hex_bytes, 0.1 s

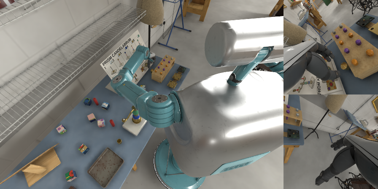R 506 674 756, 0 100 0, -22 0 97, 96, tips 15 -12 123, 21 106 124, 4 106 125. L 48 778 796, 0 100 -1, -45 0 -89, 42, tips 15 -18 124, 24 -75 125, 7 -75 125. Base. Camera 875, -2 83 56, 100 3 0

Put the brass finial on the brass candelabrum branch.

800800800800800800000800800800800800800800800800800800800800800800903800800800800800800800800800800800800
